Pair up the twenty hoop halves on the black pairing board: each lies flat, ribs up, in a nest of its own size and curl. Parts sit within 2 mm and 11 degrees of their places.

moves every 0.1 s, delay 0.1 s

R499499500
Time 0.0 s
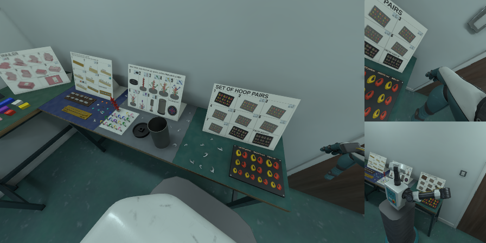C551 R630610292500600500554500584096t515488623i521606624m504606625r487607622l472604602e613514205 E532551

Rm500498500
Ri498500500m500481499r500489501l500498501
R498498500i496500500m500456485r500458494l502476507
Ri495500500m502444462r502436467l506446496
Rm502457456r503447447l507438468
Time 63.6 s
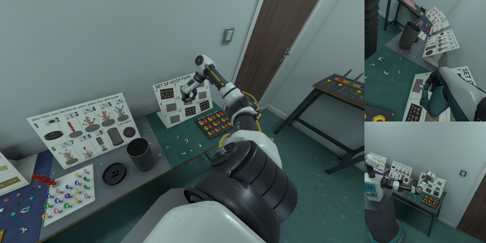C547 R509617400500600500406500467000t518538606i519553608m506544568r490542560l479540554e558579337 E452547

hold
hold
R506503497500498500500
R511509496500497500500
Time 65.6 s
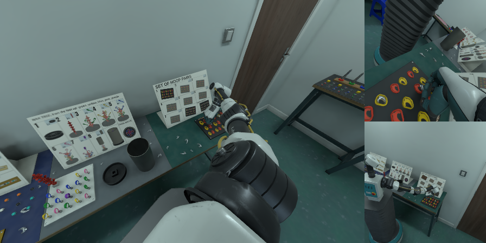C547 R547657392499600499427499431000t518538607i519553608m506544567r490542560l479540554e553588336 E452547

Rr500500501
hold
hold
hold
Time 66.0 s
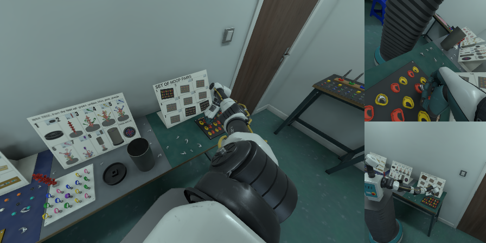C547 R547657392500600500427500431000t518538607i519553608m506544568r490541560l479540554e552587337 E452547

R498502494
R498506492501499500500
R498508492
R499507493
R498505495
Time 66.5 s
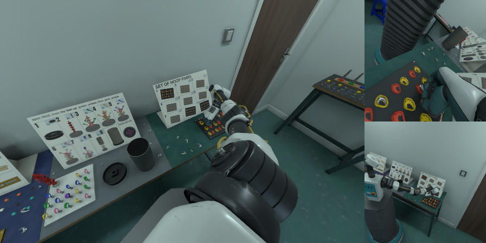C547 R547660391500600500428500431000t518538607i519553608m506544568r490541560l479540554e553589335 E452547

R498503496
hold
hold
hold
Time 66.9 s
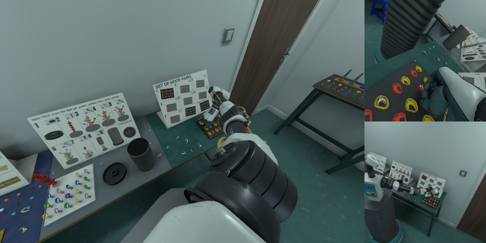C547 R547662391500600500428500431000t518538607i519553608m506544568r490541560l479540554e552590336 E452547

R499498497
Rt500502499i501498499
Rt500501500i500499500
R499498496t500499500i500501500
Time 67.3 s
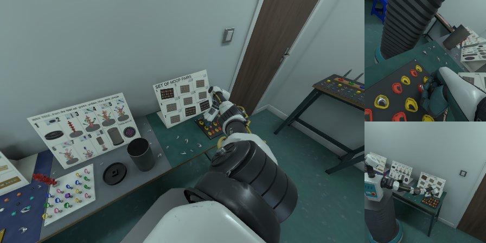C547 R547662391500600500428500431000t518538607i519553608m506544568r490541560l479540554e551590336 E452547

Rt500496500i499503500
Rt500494501i499506500
Rt500492502i499509500m500500502r500500502l500500502
Ri499509500r500498503l500500503
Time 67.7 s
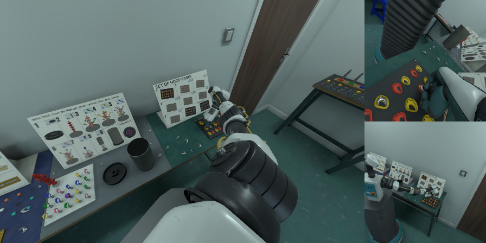C547 R547662391500600500428500431000t518535606i519556607m506544568r490541560l479540554e551590336 E452547

Rt500494500i499507500m500501503r500498503
Rt500499499i500501500m500500502r500499503
Rt500502499i500500501m500500502l500500502
Rt500503499i500499501m500500502r500500502
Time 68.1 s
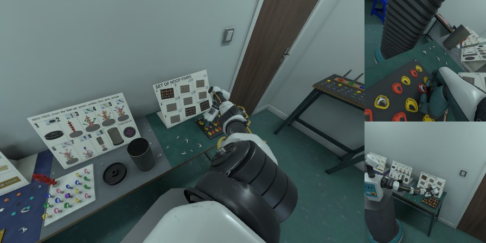C547 R547663391500600500428500431009t517530607i518563607m506544571r490540564l478540557e551590336 E452547

Ri500499501m500500502
Rt500502500i500499501m500500502r500500501
Rt500501500i500498501l501499501
R500497497
R500495497
R500491497
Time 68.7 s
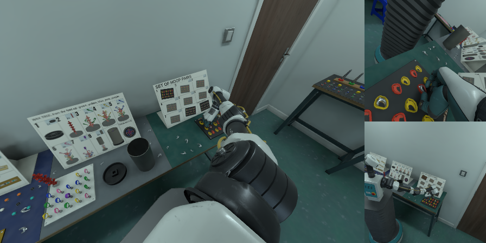C547 R547662391500600500428500431005t518533606i518561608m506544573r490540566l479539560e551590336 E452547

R499486497
R498483497
R496483496500502500500i500500499
R489481496500505500500
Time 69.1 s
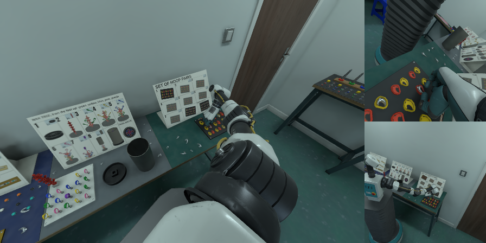C547 R547658391500600500428500431004t517533606i518561609m506544573r490540566l479539560e556588334 E452547

R481476496500508500500
R471469497500511500500
R462465496500514500500m500499501
R456463496500516501500
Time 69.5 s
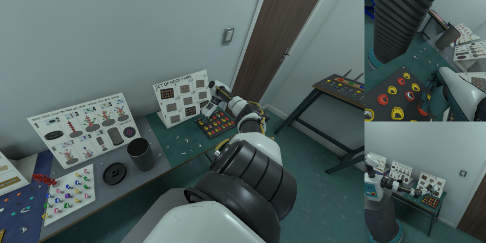C547 R540650390501600500421501438004t517533606i518561608m506544574r490540566l479539560e566583332 E452547

R453463495500517501500
R451462496500517501500
R451462496500517501500
R452463497501517501500
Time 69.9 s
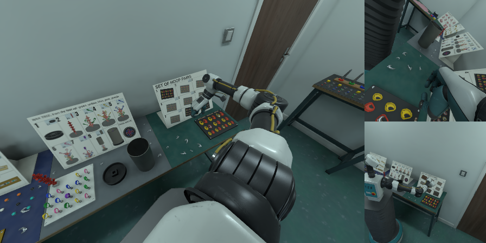C547 R522636389501600500410501457004t517533606i518561608m506543574r490540566l479539560e573569332 E452547

R453464497501517501500
R455465498501516501500
R456466498500515501500
R459468498500514501500
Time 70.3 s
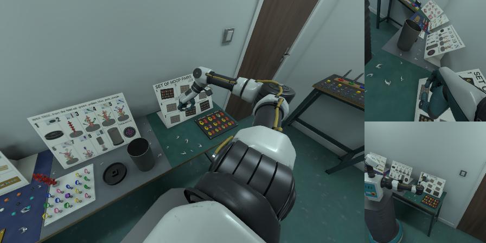C547 R503622388501600500402501479004t517533606i518561608m506543574r490540566l479539560e574562333 E452547

R463471498500513501500
R470477499501511500500
R476482498501509500500
R484488498500506500500
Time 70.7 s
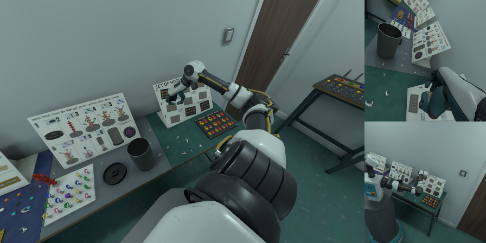C547 R489611387500600500400500497004t517533606i518561608m506543574r490540566l479539560e567575334 E452547

hold
hold
R500498499
hold
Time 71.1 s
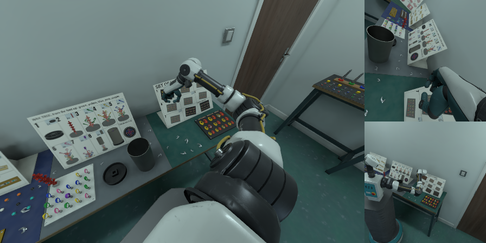C547 R485608387500600500400500502004t517533606i518561608m506543574r490540566l479539560e564580335 E452547

hold
B501502505
B503505514
B506509524
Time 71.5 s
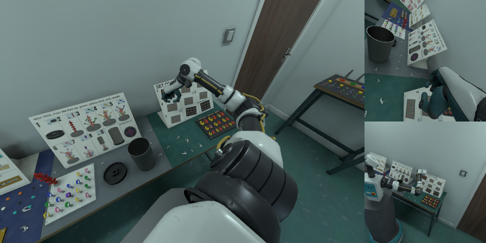C547 R484608387500600500400500502004t517533606i518561608m506543574r490540566l479539560e563580335 E452547

B508513533
B510516543
B511519551
B513523558
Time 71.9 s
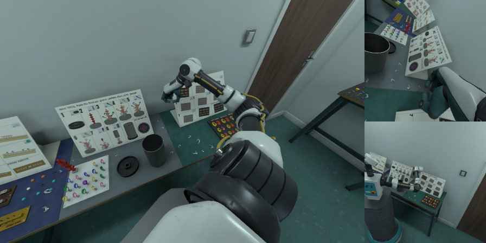C547 R484608387500600500400500502004t517533606i518561608m506543574r490540566l479539560e566580334 E452547

B514526565
B515527571
B516529575
B517530577
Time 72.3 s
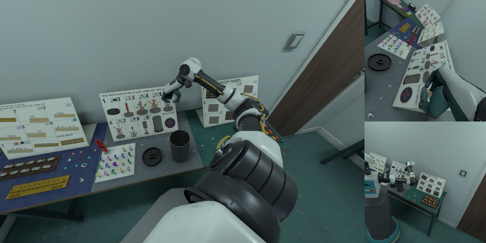C547 R484608387500600500400500502004t517533606i518561608m506543574r490540566l479539560e568580333 E452547

B517531580
B517531580
B517531581
R500498498 B516531579
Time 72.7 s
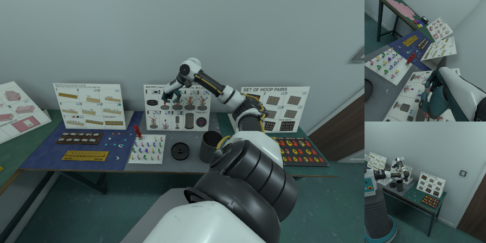C547 R485608387500600500400500502004t517533606i518561608m506543574r490540566l479539560e568580333 E452547

B516529575
B515527569
B514525564
B512522558
